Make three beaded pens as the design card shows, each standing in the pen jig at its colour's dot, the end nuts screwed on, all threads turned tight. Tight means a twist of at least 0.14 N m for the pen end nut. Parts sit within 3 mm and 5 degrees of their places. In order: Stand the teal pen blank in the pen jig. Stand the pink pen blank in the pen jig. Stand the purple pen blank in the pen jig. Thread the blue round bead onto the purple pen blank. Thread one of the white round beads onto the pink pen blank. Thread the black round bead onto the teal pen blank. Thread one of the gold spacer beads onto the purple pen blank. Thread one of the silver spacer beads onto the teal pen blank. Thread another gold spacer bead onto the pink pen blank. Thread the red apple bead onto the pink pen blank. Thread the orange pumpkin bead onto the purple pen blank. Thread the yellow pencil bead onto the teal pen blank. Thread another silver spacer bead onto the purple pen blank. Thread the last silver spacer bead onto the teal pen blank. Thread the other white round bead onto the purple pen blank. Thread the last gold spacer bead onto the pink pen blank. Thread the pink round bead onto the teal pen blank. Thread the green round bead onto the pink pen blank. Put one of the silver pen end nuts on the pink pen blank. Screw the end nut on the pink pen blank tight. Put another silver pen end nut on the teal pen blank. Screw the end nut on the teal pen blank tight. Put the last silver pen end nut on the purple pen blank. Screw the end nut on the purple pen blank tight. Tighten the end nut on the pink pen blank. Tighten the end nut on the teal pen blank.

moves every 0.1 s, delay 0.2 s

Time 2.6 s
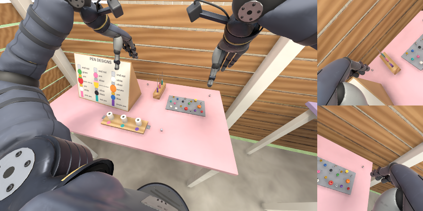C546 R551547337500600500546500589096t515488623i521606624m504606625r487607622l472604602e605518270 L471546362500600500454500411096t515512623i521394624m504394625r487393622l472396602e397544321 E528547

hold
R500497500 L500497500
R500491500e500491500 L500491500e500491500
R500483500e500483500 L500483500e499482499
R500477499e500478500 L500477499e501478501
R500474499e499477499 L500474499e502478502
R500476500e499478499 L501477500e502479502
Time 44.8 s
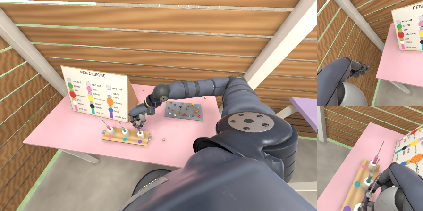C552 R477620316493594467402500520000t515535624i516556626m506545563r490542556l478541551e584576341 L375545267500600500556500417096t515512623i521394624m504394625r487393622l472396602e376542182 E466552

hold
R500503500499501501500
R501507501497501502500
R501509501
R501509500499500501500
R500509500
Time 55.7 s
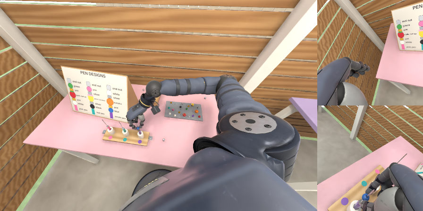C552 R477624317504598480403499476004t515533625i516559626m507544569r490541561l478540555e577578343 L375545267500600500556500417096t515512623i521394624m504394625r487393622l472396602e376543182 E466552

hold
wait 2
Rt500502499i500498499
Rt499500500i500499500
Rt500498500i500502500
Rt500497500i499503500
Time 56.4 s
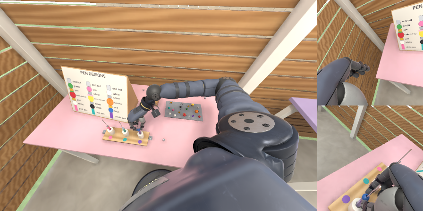C552 R477628317504598480403499476004t515533625i516560626m507544569r490541561l478540555e577579342 L375545267500600500556500417096t515512623i521394624m504394625r487393622l472396602e376543182 E466552

Rt501496500i500504500
Rt500495500i499506500m500500501r500500501l500500501
Rt500497500i500505500m500500502r500500502l500500502
hold
Rm500500502r500500502l500500502
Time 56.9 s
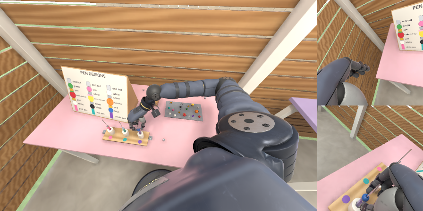C552 R477628317504598480403499476012t515528625i515565626m507544569r490541561l478540555e577579342 L375545267500600500556500417096t515512623i521394624m504394625r487393622l472396602e376543182 E466552

Rm499500502r500500502
R499498504m499500502l500500501
R497495512m500500502r500500502l500500501
R502495520m500500502
R512498525500501500500r500499501e512489499
R525503527r500499501l501499501
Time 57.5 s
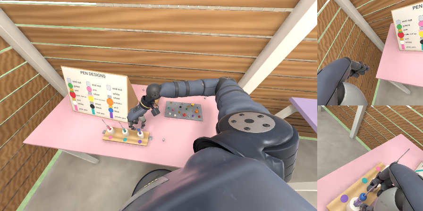C552 R476626320504598480403499476014t515527625i515567626m506544573r490541565l478540558e577578343 L375545267500600500556500417096t515512623i521394624m504394625r487393622l472396602e376543182 E466552

R536508526500502500500
R543512525500502500500
R546513524500502500500
R546514524500502499500
R545514524500502499500
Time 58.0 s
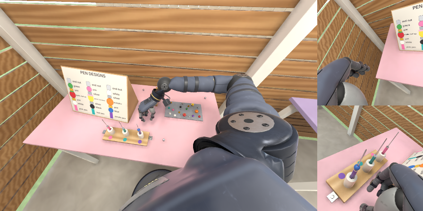C552 R493630334503598480402499478014t515527625i515567626m506544574r490540566l479539559e593571336 L375545267500600500556500417096t515512623i521394624m504394625r487393622l472396602e376543182 E466552

R544514524500502499500
R545513524
R544512524500502500500
R541512522
R534511518500501499500
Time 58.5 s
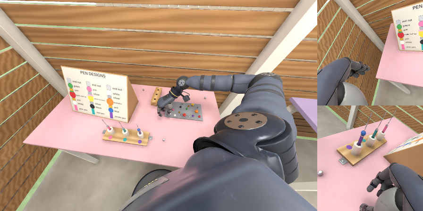C552 R515636345503598480402500482014t515527625i515567626m506544574r490540566l479539559e604565330 L375545267500600500556500417096t515512623i521394624m504394625r487393622l472396602e376543182 E466552

R524507513500501499500
R513504508
R506502503
hold
hold
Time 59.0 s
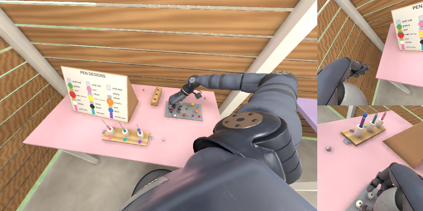C552 R531641354503598479401500484014t515527625i515567626m506544574r490540566l479539559e608561326 L375545267500600500556500417096t515512623i521394624m504394625r487393622l472396602e376543182 E466552

hold
R499509499
R499517499
R500519499
R500515499
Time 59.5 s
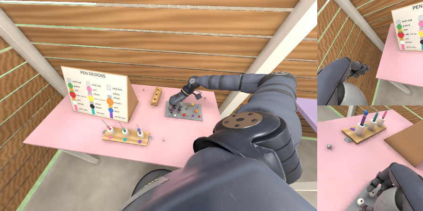C552 R531645354503598480401500484014t515527625i515567626m506544574r490540566l479539559e607563327 L375545267500600500556500417096t515512623i521394624m504394625r487393622l472396602e376543182 E466552

R500511499
R500507500
hold
hold
hold
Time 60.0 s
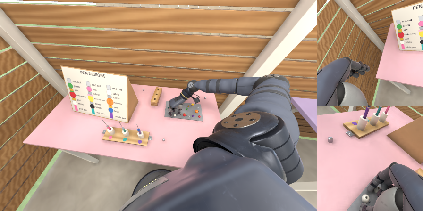C552 R531650354503598479401500484014t515527625i515567626m506544574r490540566l479539559e606565327 L375545267500600500556500417096t515512623i521394624m504394625r487393622l472396602e376543182 E466552

Rt500505500i500494500
hold
Rt500506500i500494500
Rt500506500i501494500
Rt500506500i501494500
Rt500506500i501494500
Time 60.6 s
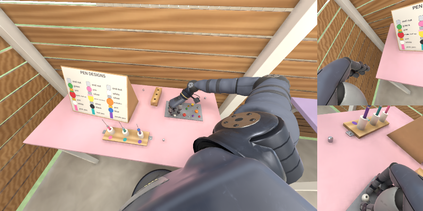C552 R531650354504598480401500484007t515530625i516561626m506544574r490540566l479539559e606565327 L375545267500600500556500417096t515512623i521394624m504394625r487393622l472396602e376543182 E466552

Rt500505499i500496499
Rt500506498i501495498m500500498r500500498l500500498
R499497499m500500497r500500497
R498488499l500500497
R490481498i500495498m500500497r500500497
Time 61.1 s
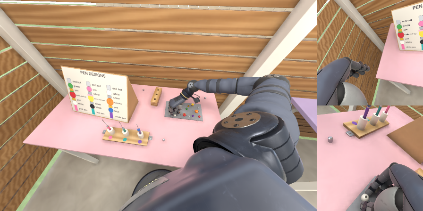C552 R531649354504598480401500484004t516532625i516558626m506544573r490540565l479539558e606565327 L375545267500600500556500417096t515512623i521394624m504394625r487393622l472396602e376543182 E466552

R477479493500501500500
R463480489e491502509
R454481487500501500500m500500498r500501499l500501499
R450481486500501500500
R449480485500502500500
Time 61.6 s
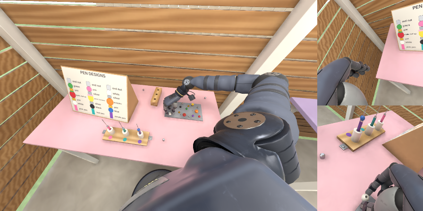C552 R517639350503598480401500485004t515532625i516558625m506544570r490540562l479539556e603565330 L375544267500600500556500417096t515512623i521394624m504394625r487393622l472396602e376542182 E466552

R449480485
R450480484
R450481485500501501500
R449481485500502501500e463509518
R449480485500502500500e459507518
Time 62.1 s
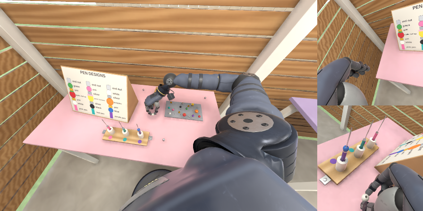C552 R489628342503598480401500487004t515532625i516558625m506544568r490541561l478540555e588572339 L375544267500600500556500417096t515512623i521394624m504394625r487393622l472396602e376542182 E466552

R449480485e456505517
R450481485500501500500e454504515
R450481485500502500500e452501513
R450481485
R449480485500501501500
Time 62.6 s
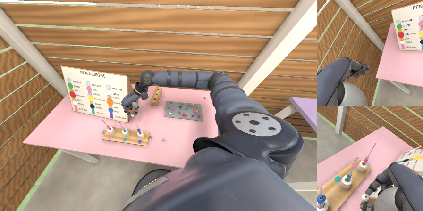C552 R465619334503598479401500490004t515532625i516558625m506544568r490541561l478540555e569575347 L375545267500600500556500417096t515512623i521394624m504394625r487393622l472396602e376542182 E466552

R451481485500501501500
R453482486501502501500
R461485488
R472489491500501500500
R484493496
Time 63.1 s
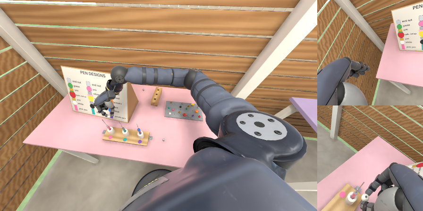C552 R439609327502598479400500492004t515532625i516558625m506544568r490541561l478540555e542574350 L375545267500600500556500417096t515512623i521394624m504394625r487393622l472396602e376543182 E466552

R494497499
hold
hold
hold
R500501497
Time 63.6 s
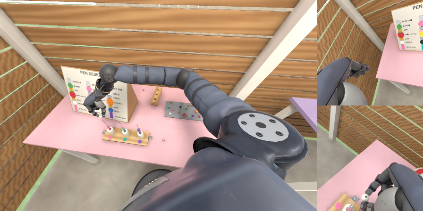C552 R432607325502598479400500493004t515532625i516558625m506544568r490541561l478540555e534572349 L375545267500600500556500417096t515512623i521394624m504394625r487393622l472396602e376543182 E466552

R500503495501500499500
R500504496
R500504498
R500504499
R501505499
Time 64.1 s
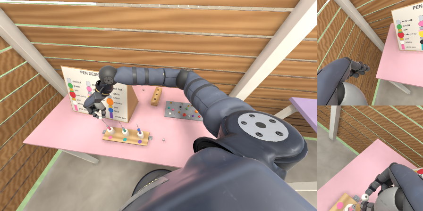C552 R432608324503598480400501493004t515532625i516558625m506544568r490541561l478540555e533573349 L375545267500600500556500417096t515512623i521394624m504394625r487393622l472396602e376543182 E466552

R501505500
R500507500
R500512500
R500517500e502504499
R500522500
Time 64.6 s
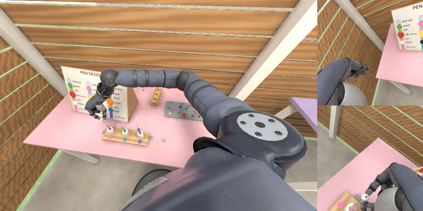C552 R433612323503598480400501493004t515532625i516558625m506544568r490541561l478540555e533575348 L375545267500600500556500417096t515512623i521394624m504394625r487393622l472396602e376543182 E466552

R500524500
R501524499
R500521500
R500516500t501506498i500496499
R500511500
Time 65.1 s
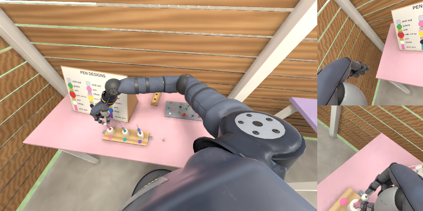C552 R433624323503598480400501493004t515532625i516558625m506544568r490541561l478540555e534580347 L375545267500600500556500417096t515512623i521394624m504394625r487393622l472396602e376543182 E466552

R500505500
hold
hold
Rt500504499i500496499
Rt500501500i500499500
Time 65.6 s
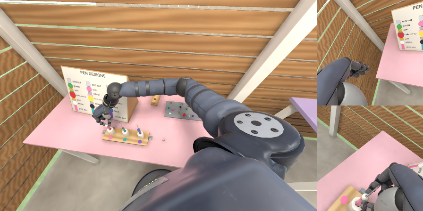C552 R432627323503598480400501493004t516533624i516559626m506544568r490541561l478540555e534581346 L375545267500600500556500417096t515512623i521394624m504394625r487393622l472396602e376543182 E466552

Rt500499500i500501500
Rt500498500i500502500
Rt500497500i500503500
Rt500496500i499505500
Rt500495500i499506500m500500502r500500502l500500502
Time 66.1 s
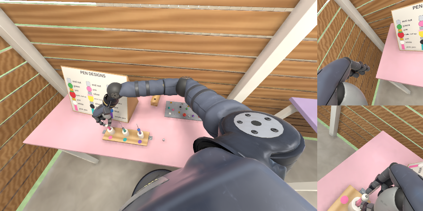C552 R433627323503598480400501493007t515531625i516561626m506544568r490541561l478540555e534581346 L375545267500600500556500417096t515512623i521394624m504394625r487393622l472396602e376543182 E466552

Rt500497500m500499504l500499503
Rr500499503
Rm500499503r500500502l501499503
Rm500500502r500500502
Ri500500499r499500502
